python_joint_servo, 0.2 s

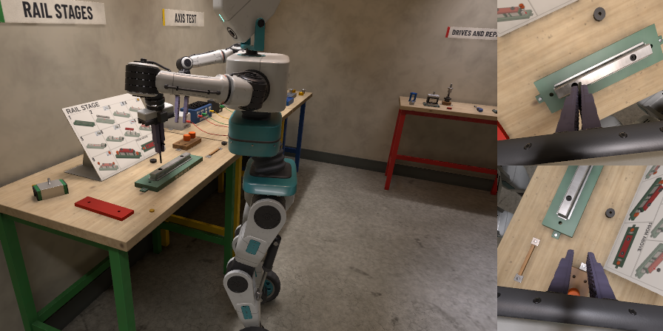R joints 113 68 -116 114 112 -68 131, 403 -236 158, 0 35 -94, 100 0 0, 24. L joints 100 32 -104 112 96 -72 -134, 398 73 128, 0 -13 -99, -54 -84 10, 5. Torso joints 392. Base. Camera -37 1278 588, 7 -92 -38, -99 -9 5
right.servo_j([1.973, 1.180, -2.033, 1.998, 1.948, -1.187, 2.279])
right.gripper.move(0.024)
left.servo_j([1.745, 0.565, -1.808, 1.962, 1.676, -1.259, -2.342])
left.gripper.move(0.005)
torso.move(0.392)
base.move(0.000, 0.000, 0.000)

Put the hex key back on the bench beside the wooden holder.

right.servo_j([1.928, 1.134, -1.987, 2.027, 2.014, -1.076, 2.317])
left.servo_j([1.723, 0.665, -1.782, 1.997, 1.709, -1.143, -2.281])
left.gripper.move(0.000)
